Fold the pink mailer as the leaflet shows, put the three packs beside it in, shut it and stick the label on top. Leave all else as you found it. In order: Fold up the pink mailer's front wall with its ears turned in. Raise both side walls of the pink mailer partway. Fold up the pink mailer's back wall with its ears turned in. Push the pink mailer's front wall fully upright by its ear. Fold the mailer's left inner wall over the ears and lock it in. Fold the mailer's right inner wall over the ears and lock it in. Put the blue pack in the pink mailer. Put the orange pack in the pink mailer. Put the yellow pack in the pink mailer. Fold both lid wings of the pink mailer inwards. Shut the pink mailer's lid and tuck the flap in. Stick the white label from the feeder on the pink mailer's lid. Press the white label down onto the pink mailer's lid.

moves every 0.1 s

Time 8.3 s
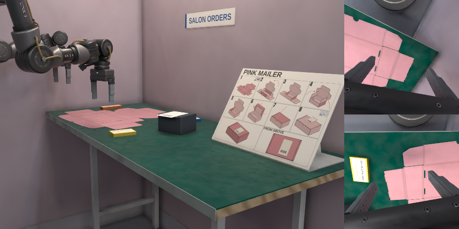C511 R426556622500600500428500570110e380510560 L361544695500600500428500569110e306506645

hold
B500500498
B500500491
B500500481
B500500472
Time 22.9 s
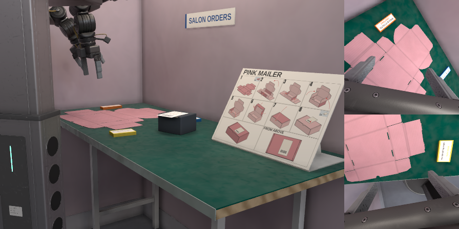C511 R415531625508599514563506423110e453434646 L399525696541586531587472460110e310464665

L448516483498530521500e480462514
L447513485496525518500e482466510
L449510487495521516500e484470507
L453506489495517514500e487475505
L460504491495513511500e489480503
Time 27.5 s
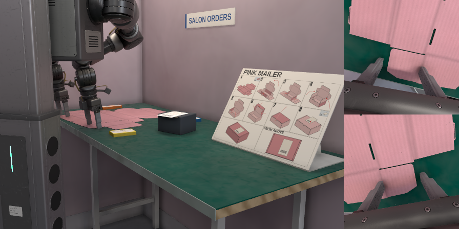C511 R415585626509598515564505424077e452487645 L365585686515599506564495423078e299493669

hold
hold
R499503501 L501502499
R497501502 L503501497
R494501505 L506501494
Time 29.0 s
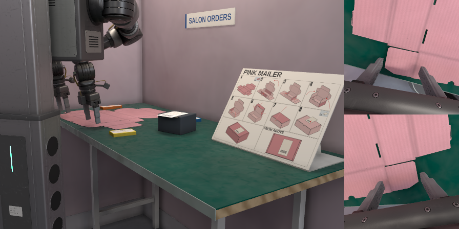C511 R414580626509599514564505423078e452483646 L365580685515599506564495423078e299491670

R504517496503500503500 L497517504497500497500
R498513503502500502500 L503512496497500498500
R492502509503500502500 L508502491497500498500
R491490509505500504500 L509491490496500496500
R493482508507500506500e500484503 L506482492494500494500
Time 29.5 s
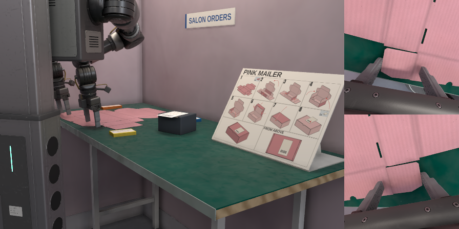C511 R413582628504598520564513424081e453486645 L367582684520598500564487424081e298493669

R491477511509500508500 L509477489491501492500
R489476514511500509500 L511477487489501491500
R488480516511500509500 L513482485489501491500
R491486513509500508478 L510486489491500493478
R496492506 L504493496495500496500
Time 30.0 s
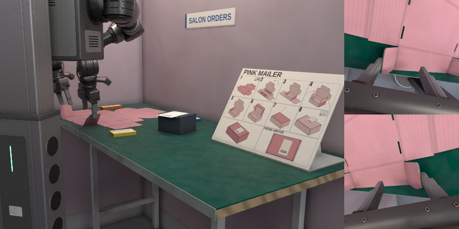C511 R408571634492593535560533427078e454478646 L371571678532593485560467427077e294490669

R502499498502500502460 L499500502498500498460
R504503494501499500464 L496503505499500499465
R505504494501499500460 L495504505500500500460
R505505495500500500471e498502499 L495504505500500500473
R504504495e496499500 L496504505
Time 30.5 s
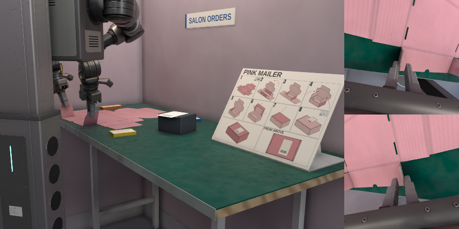C511 R411573631491593536560534428014e453480646 L369573681533593484560466428014e293490668

R503502497e497498500 L498502503
Re499498500 L499501501
hold
R500500500500500500486 L500500500500500500486
hold
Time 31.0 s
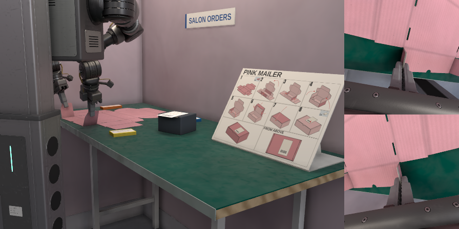C511 R411573631491593536560534428002e452479646 L369574682534593484560466428002e293490668

hold
hold
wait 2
R502499505485499498500 L507497498503501514500
R502495511471498498500 L514494497506502528500e571474528
R504495516465496502500 L519494499505505535500e597464528
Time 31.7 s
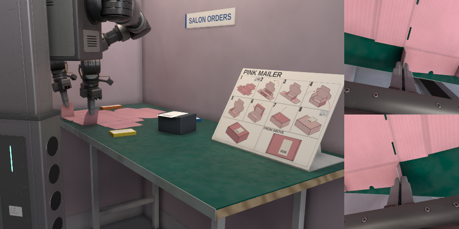C511 R410572633493598516562517423002e465476646 L371572681515598488564481426002e306485674

R506497517465494505500 L520496501502507536500e613466516
R508500517469494507500 L519499504499507532500e615473500
R513505518481495508500 L519504510496506521500e590488488
R518510518492496506500 L521508516496505509500e561500485
R522516518501495501500 L523514519500505498500e530508491
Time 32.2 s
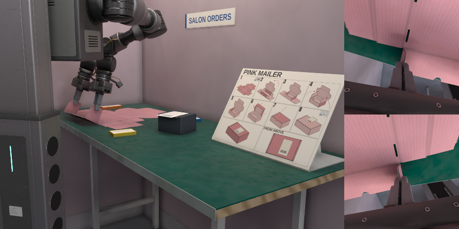C511 R415570641480593471569492428003e480476643 L380570683466593485559508420003e357474673

R521521518505494497500 L522520518502506494500
R519525517507493496500 L520524515501506492500
R516527515508493497500 L516527512500506491500
R513528512509494498500 L513529510500505490500
R509527510509495499500 L510528507500505490500
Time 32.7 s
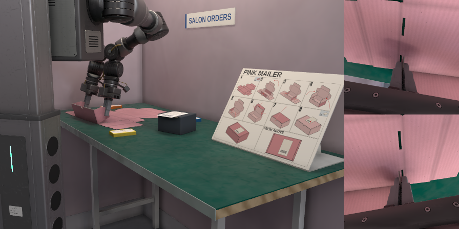C511 R423579650484596478575497434003e481478643 L390579690475596489551503414003e364480670

R504520506507495499500 L505520503500504493500
R501510503505495498517 L501511500500504495517
R498500499 L496501498
R496493496502499498527 L493494496501501498527
R492488497 L494489494
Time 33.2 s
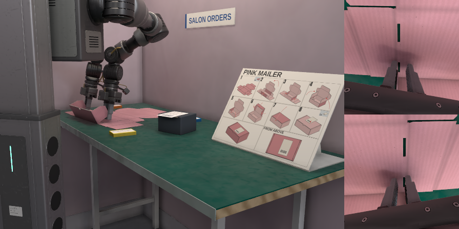C511 R424581650487598483578500438025e480479643 L390581690481598489547499412028e359480672

R493482497502500499500e496485503 L496483493501500498500
R498467495505502497500e500472503 L497467498502497495500
R506454492507505495510e508463500 L495454507504495492510e463463513
R515456484508506494500e514463497 L487455518505494491500
R525469474508506494521e516473494 L479469528504494491521
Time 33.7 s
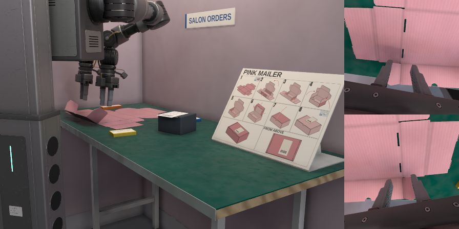C511 R425563646493600494575501434040e483464643 L387563692492599494552499414040e342466677

R533486467508506494500e517486493 L473486539504494491500
R537503465507506493528e515500495 L471503543504494491528
R537518469507505493500e508514498 L476519542504495491500
R533530477507505494517e504524499 L483530537505495491517
R527543488508506494500 L493543528505494491500
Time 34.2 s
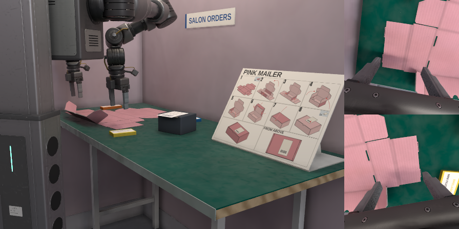C511 R443567630504600509567503426092e489466641 L374567714509600502560496420092e325469678

R518543498507505494500 L501544518504495492500
R509526500 L503528509503497495500
hold
L501500499
hold
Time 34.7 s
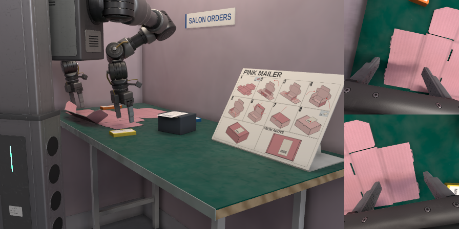C511 R448578629510598515564505423092e488477641 L374578719517598507564495423092e324478677

hold
hold
R500501501 L501501500
hold
R500500500
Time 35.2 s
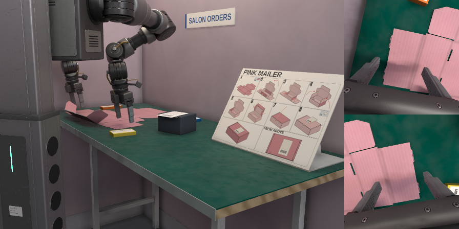C511 R448578629510598515564505424092e488477641 L374579718517598507564495423092e324479677

L500500500
hold
hold
R501506502501501500500 L502506500
R501515505 L504514499
R500517505 L504517499
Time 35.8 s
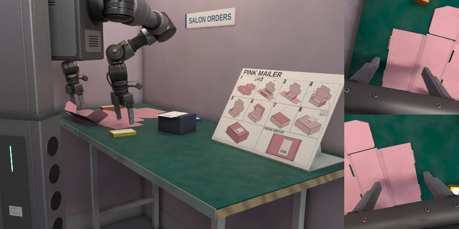C511 R448581630510598515564505423092e489480640 L375581718516598507564495423092e325481677

R499513503 L503513499
R496507504 L503507496
R493502507 L505502492
R494500507 L505499492
R497498504500500500500 L503497497501500501500
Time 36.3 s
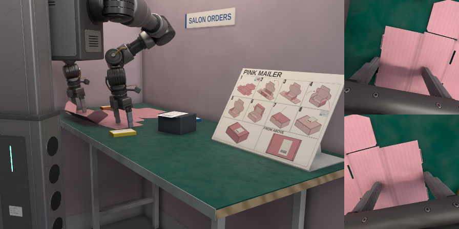C511 R447585633511598514564504423093e487482640 L377585716516598507564495423093e327483677

R498492504 L503492498501500501500
R497486504500500500500 L504486497
R495482505 L505483495
R494482506 L506483493
R493484508 L508485491
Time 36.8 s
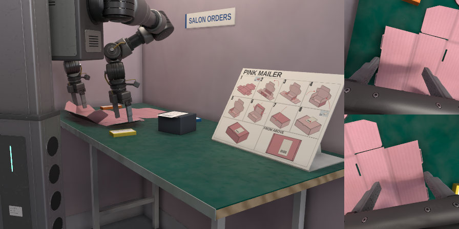C511 R446578634512598513564502423093e486476641 L378578715514599509564498423093e325478677

R492486509 L508487490
R498494502502501501500 L502495498
R508505490503501502500 L492506510497500498500
R511518486503500503500e515517493 L489519514496500497500
R509528490504500503500 L492528511497500496500
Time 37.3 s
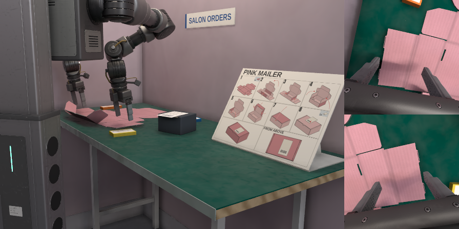C511 R447578632510598515563506423092e488477641 L377578717516598506564494423092e325479677

R501522499503500503500 L499523501497500497500
R494509506502500502500 L505509492498500498500
R492495509502500501500 L508494490
R492485507 L506486492
R492480509502500502500 L507480492498500498500
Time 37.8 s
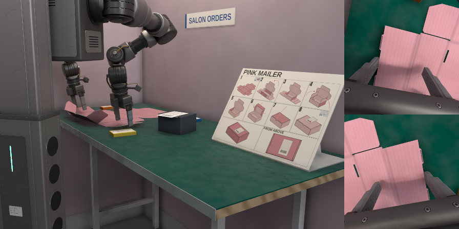C511 R446581633508598518563509423094e489480640 L378581716519598504564491424094e325482677

R490478512505500504500 L510479489495500496500
R488478515507500506500 L513480486493501495500
R485480518507500506478 L514482483493501494479
R489489513505500505500 L510489489495501496500
R497497505503500502461 L503497497497500498461
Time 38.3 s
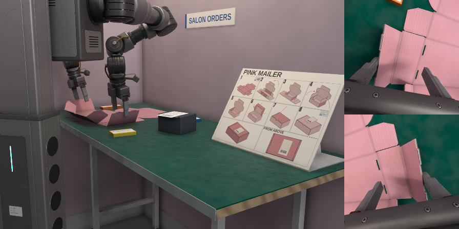C511 R441571639502597526562519424077e490473640 L382571710525597497563481424089e321476677

R501501499 L499502502
R503502496500500501471 L498503503500500500460
R503502496 L497503503
R503503497500500500474 L497503502500500500469
R503503497500500499500 L497503503500500500500
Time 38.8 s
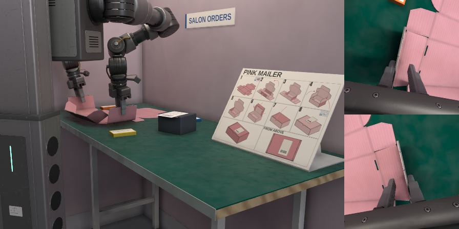C511 R443572638501596526562520424020e492474640 L381572712526597496563480425021e322477677

R502502497 L497503504
R501501497
R501501498
L500500500
R500500501500500500486 L500500500501500501485
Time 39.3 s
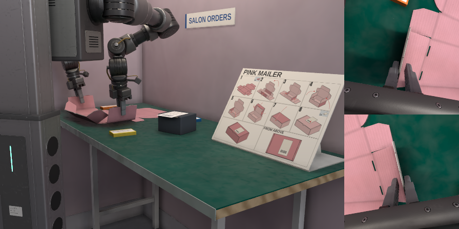C511 R444573636502596526562520424014e491475639 L380573713526597496563480425015e322478677

R500500501
L500500500500500500500
hold
hold
hold
hold
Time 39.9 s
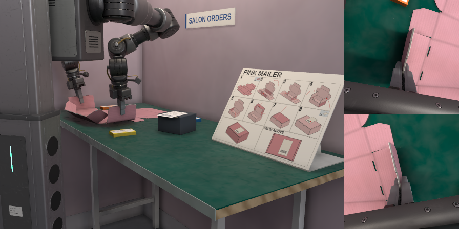C511 R444573637501596527562520424002e492475639 L380573713525597496563480425002e322478677

hold
R500500499 L499499500
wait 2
R499493502495500496500 L502492498504500503500
R496486505492500494500 L504485495508500506500
R493481507493500494500 L506481492507500506500
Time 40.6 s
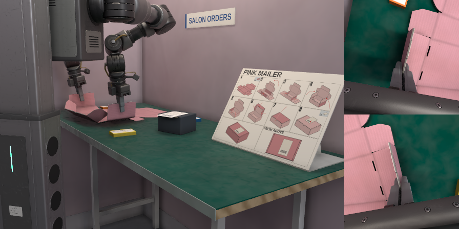C511 R443569638507598519563511423002e488471641 L381569711520598503564490424002e322475678

R490480510496500496500e482474507 L508480489504500504500e501491501
R489480513497500497500 L512481486503501503500e504484500
R488482515497500497500 L513484483503500503500e508482501
R492486516497497497500 L515486474503497503500e509487501
R497488516497493498500 L516488466503493503500
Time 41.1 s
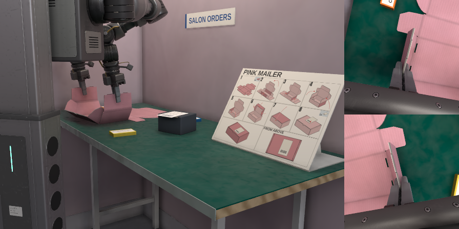C511 R438560645513598512566501425002e479459644 L388560701513598511567500426002e324467678

R499492515497490498500 L518492460502490503500
R500495513498489497500 L521495457502489503500
R502499509498488497500 L521498458502489503500
R504501506498487497500e500500500 L521501460502488503500e539495497
R504504504498487497500e497500501 L521503461502487503500e548488493
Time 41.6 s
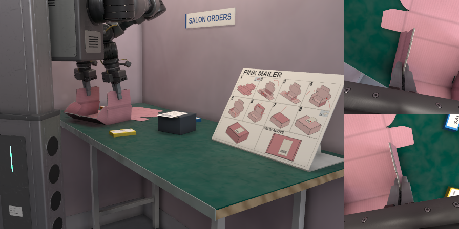C511 R439558650517598510581492442002e478456644 L397559680503598519581509443002e339465678

R507505501499487498500 L520503464501487502500e547484491
R522503493501487502500 L505500474498487497500e513489497
R537501486504488507500 L488498485495488492500
R542502484506491513500e580501467 L478500493493491486500e441511509
R540504483507493518500e596509448 L472504495492493482500e420523507
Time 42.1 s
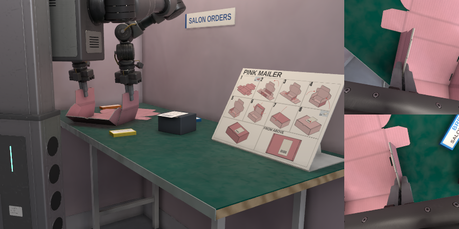C511 R454559645502598519592506461002e498456636 L394558670512598514592494461002e339462678

R532504485506495516500e583512444 L474505497493495484500
R521504489503498509500e548512462 L481508500497497492500
R512504495500500502540e520509482 L488509502499499499540
R506503498499500500540 L494510501499499501540
R503501500499500499540 L498509499500499501540
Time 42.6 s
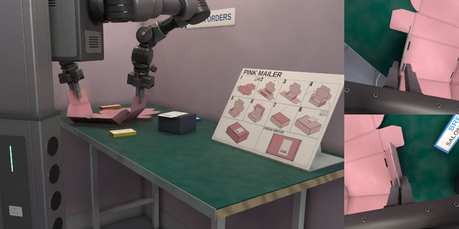C511 R463561641490597523592518464010e523462619 L387561670522597509592482465022e317468678

R500499500499500499540 L501502500501500500540
R499499499499500499537
hold
R500500500500500500500
hold
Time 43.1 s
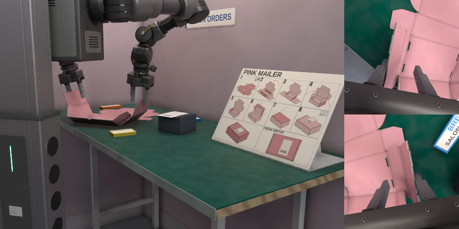C511 R463561641491597523592517464055e522461619 L387561670522597510592482465055e317469678

R502489502 L500489502
R504466505 L500465506
R509459516498500500500 L504458518499500502500
R515477535495499499500e499478497 L512477537496500504500
R520498551492499499505e491493508 L520498552494501506505
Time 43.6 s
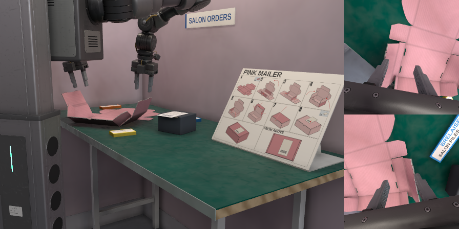C511 R468548652491598518592515464055e523450617 L390548681519598507592485465055e319459678

R522512558491499500500e485504516 L522512557494501507500
R518525548491499500514e478515523 L518525547494501507513
R509541526492499499500e476527525 L511542525494501506500
R501554507492499499510 L504554506495501506510
R497561497492499499500 L500561497495501506500
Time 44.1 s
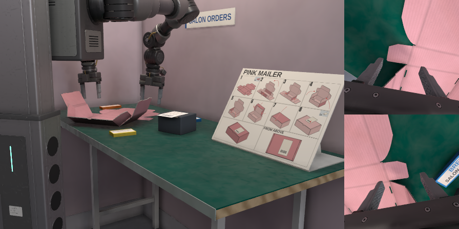C511 R473568668491600500593508464078e512461628 L397568697506600494593492464078e342469677

R497550495493499499500 L499551495496500505500
R498526497 L500527497
R499506499
L499499498
hold
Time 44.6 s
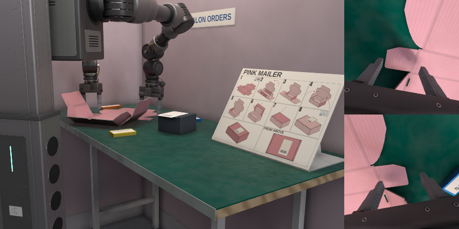C511 R473578667492600496593506464078e507470631 L397578696503600491593494465078e349478675

hold
hold
R500500501 L500500501
L500500500
hold
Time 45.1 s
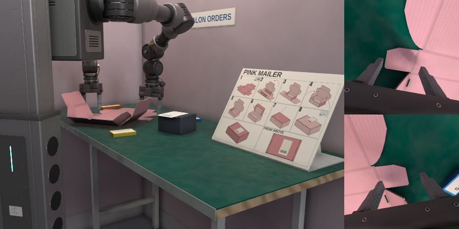C511 R473578668492600496593506464078e507470632 L397578696503600491593494465078e349478675

hold
hold
R494500502 L494500502
R488502504 L490501504500501501500
R489509504 L494509503
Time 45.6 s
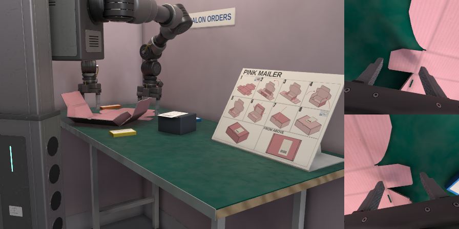C511 R470579669492600496593506464078e505471633 L395579698502600492593495464078e348478675

R493516503 L501517500
R496516502 L504516498
R498512501 L505511498
R494506502 L506505498
R490501503 L508501496
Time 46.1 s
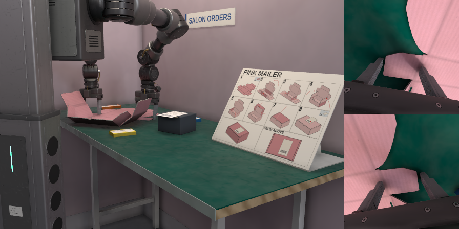C511 R467585670493600496593505464078e501476635 L397585696502600491593495464078e352483674

R491500503499500499500 L506499497500500501500
R496497502 L503496499501499502500
R496491502500500500500 L504491499
R495486501 L505486498
R493484502e499487502 L507484497
